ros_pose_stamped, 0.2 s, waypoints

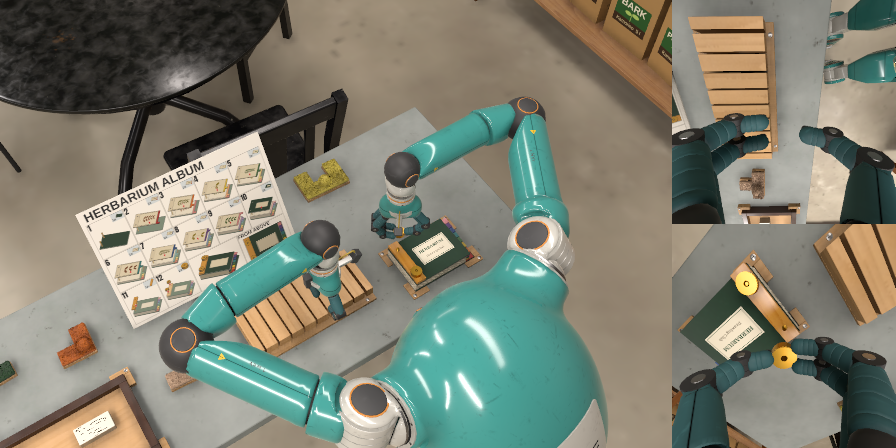R 381 -181 94, -1 -1 -100, 73 68 -1, 16, tips 0 -19 129, 12 15 131, -12 15 131. L 346 74 154, -1 0 -100, -97 26 1, 30, tips 0 24 130, 12 -23 130, -12 -23 131. Base. Camera -264 577 1620, 42 -37 -83, -69 -72 -3
right_pose: {position: {x: 0.3812, y: -0.1806, z: 0.0945}, orientation: {x: -0.399, y: -0.917, z: 0.005, w: 0.001}}
right_gripper: {position: 0.0162}
right_thumb: {thumb_x: 0.0000, thumb_y: -0.0185, thumb_z: 0.1294}
right_index: {index_x: 0.0115, index_y: 0.0147, index_z: 0.1307}
right_middle: {middle_x: -0.0115, middle_y: 0.0149, middle_z: 0.1309}
left_pose: {position: {x: 0.3458, y: 0.0738, z: 0.1542}, orientation: {x: 0.608, y: -0.794, z: -0.001, w: 0.005}}
left_gripper: {position: 0.0296}
left_thumb: {thumb_x: 0.0000, thumb_y: 0.0239, thumb_z: 0.1298}
left_index: {index_x: 0.0115, index_y: -0.0226, index_z: 0.1301}
left_middle: {middle_x: -0.0115, middle_y: -0.0228, middle_z: 0.1307}
base: {forward: 0.0000, left: 0.0000, turn_left: 0.000}

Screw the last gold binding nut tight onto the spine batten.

right_pose: {position: {x: 0.3758, y: -0.1760, z: 0.0825}, orientation: {x: -0.370, y: -0.929, z: 0.004, w: 0.005}}
right_gripper: {position: 0.0015}
right_thumb: {thumb_x: 0.0000, thumb_y: -0.0145, thumb_z: 0.1274}
right_index: {index_x: 0.0115, index_y: 0.0097, index_z: 0.1267}
right_middle: {middle_x: -0.0115, middle_y: 0.0082, middle_z: 0.1277}
left_pose: {position: {x: 0.3459, y: 0.0737, z: 0.1542}, orientation: {x: 0.608, y: -0.794, z: -0.001, w: 0.005}}
left_gripper: {position: 0.0299}
left_index: {index_x: 0.0115, index_y: -0.0227, index_z: 0.1300}
left_middle: {middle_x: -0.0115, middle_y: -0.0229, middle_z: 0.1306}
